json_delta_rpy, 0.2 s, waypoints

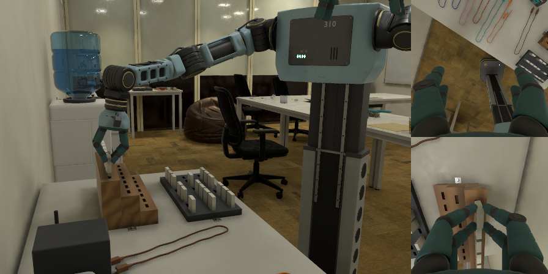R 628 -375 205, 14 -9 -99, 85 -50 17, 6, tips 19 -10 131, 19 12 131, -19 11 130, -19 -11 131. L 503 233 562, 0 0 -100, 0 -100 0, 112, tips 19 66 131, 19 -66 131, -19 -66 131, -19 66 131. Base. Camera 1219 461 468, -76 -62 -20, -64 77 1

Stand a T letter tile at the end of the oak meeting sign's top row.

{"right": {"position": {"x": -0.1, "y": 2.0, "z": -5.0}, "rotation": {"roll": 0.3, "pitch": -0.3, "yaw": 0.5}, "grip": 0.00, "thumb": {"thumb_x": 0.0, "thumb_y": 14.2, "thumb_z": -6.5}, "index": {"index_x": 0.0, "index_y": -22.5, "index_z": -11.3}, "middle": {"middle_x": 0.0, "middle_y": -21.4, "middle_z": -11.0}, "ring": {"ring_x": 0.0, "ring_y": 21.2, "ring_z": -10.5}}, "left": {"position": {"x": 0.2, "y": -0.1, "z": -0.1}}, "base": {"forward": 0.1, "left": 0.0, "turn_left": 0.0}}
